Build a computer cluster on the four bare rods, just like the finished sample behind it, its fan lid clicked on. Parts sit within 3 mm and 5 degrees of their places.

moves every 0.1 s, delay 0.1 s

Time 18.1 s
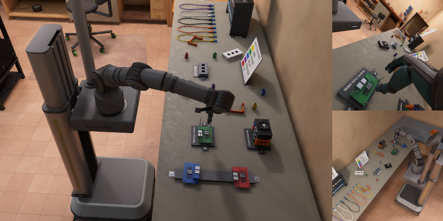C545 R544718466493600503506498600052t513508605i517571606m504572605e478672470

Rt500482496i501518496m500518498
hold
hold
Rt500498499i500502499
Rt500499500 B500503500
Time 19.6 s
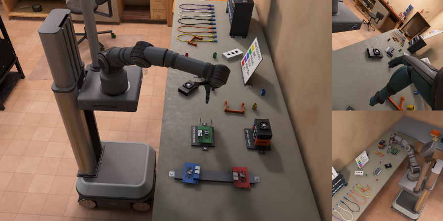C545 R545718501493600502505498600081t513486602i518592602m504593604e479672504

hold
hold
hold
hold
hold
R500494511500501500500
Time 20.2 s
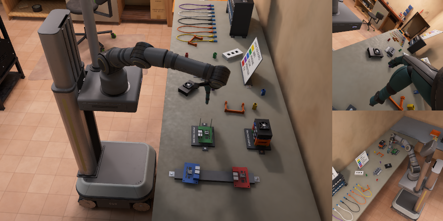C545 R545718500493600503505498600081t513486602i518592602m504593604e479672504

R500488523500502500500
R499486542500504499500
R499487556500505499500
R499491567500506499500
R499495573500506499500
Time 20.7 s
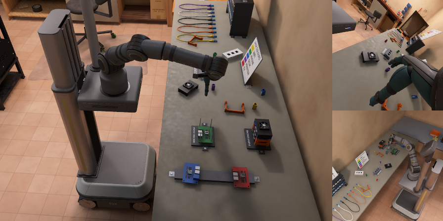C545 R545714512493600503509498600081t513486602i518592602m504593604e475665507

R499498576500506499500
R498499577500506499500
R498500576500506499500
R498499576500506499500
R499500576500506499500
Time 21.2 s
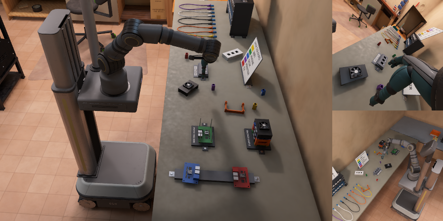C545 R545713543495600502518499598081t513486602i518592602m504593604e469653518

R499500576500506499500
R499500576500506499500
R499499576500506499500
R499499576500507499500
R498499576500507499500
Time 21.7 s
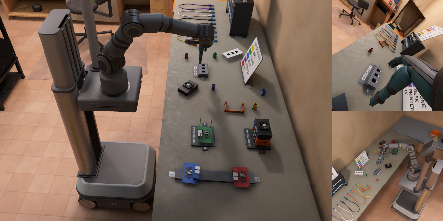C545 R544713571496600502525499597081t513486602i518592602m504593604e468649528

R498500576500507499500
R498499576500506499500
R499499576500506498500
R499499576500506498500
R499499576500506498500
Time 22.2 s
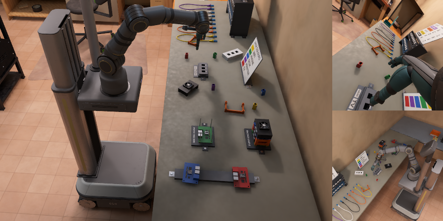C545 R544713600497600501533500594081t513486602i518592602m504593604e472650537

R499500576500506499500
R499500576500506499500
R499500576500506499500
R499503575500506499500
R498507575500506499500
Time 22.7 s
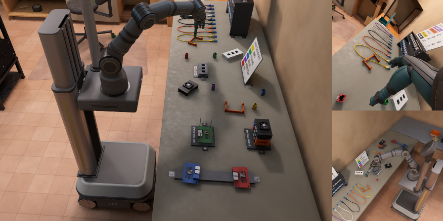C545 R544714626498600501540500592081t513486602i518592602m504593604e477653549

R498517572500506499500
R498528567500507498500
R499540554500506498500
R500549540500506498500
R500550525500505499500
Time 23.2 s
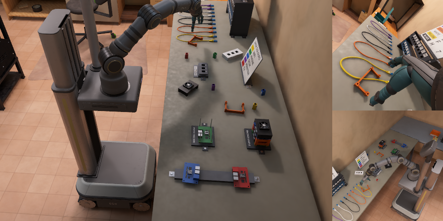C545 R543724652499600500548500588081t513486602i518592602m504593604e482666569

R500545513
R500532505
hold
hold
hold
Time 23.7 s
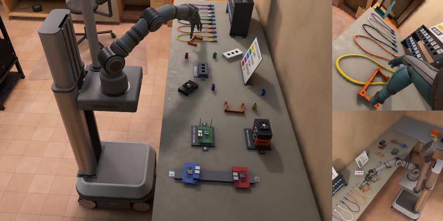C545 R543736656500600500550500586081t513486602i518592602m504593604e484670573

hold
hold
hold
hold
hold
R501498498
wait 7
R500506496
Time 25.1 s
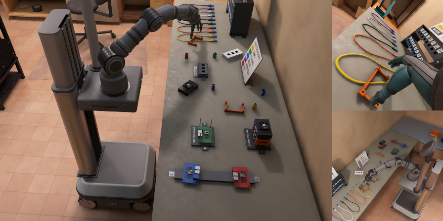C545 R544736656500600500550500586081t513486602i518592602m504593604e484670573

R500513494499501499500
R500520493
R500523495
R500521497
R500517499
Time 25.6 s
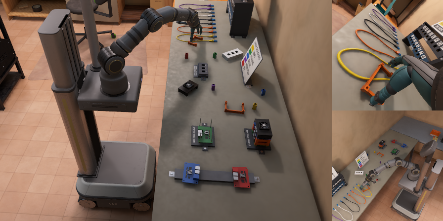C545 R544742654501600499551500586081t513486602i518592602m504593604e484671573

R500511499
hold
hold
hold
hold
Rt500504502i500499501m500498502
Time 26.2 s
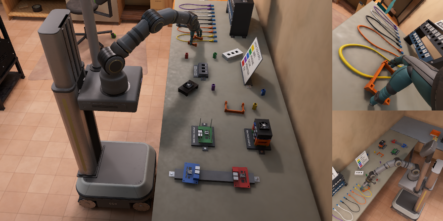C545 R544746654501600499551500586081t513486602i518592602m504593604e485672573

Rt500506502i500497502m500495502
Rt500506502
Ri500495502m500494500
Ri500495502m500495500
Rm500495500
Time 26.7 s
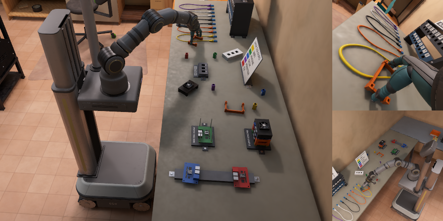C545 R544746654501600499551500586081t513491604i518588604m504587605e485672573

Rt500498499m500499500
Rt500503501i500496501m500499500
Rt500507502i500496501
Rt500509502i500496501m500495500
Rt500510502i500494500
Rt500509502
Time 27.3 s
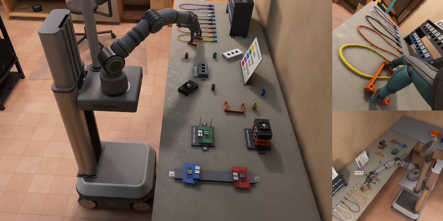C545 R544745654501600499551500586081t513491604i518586605m504585605e485672573

Rt500508502
hold
hold
R500490499
R500479499500501500500
R500462496501507500500
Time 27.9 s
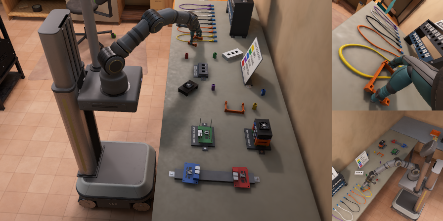C545 R544745654501600499551500586081t513491604i518584605m504584605e485672573

R500450492501514500500
R500443481500521500500
R500442470500524500500
R500450456500526501500
R500460444500527501500
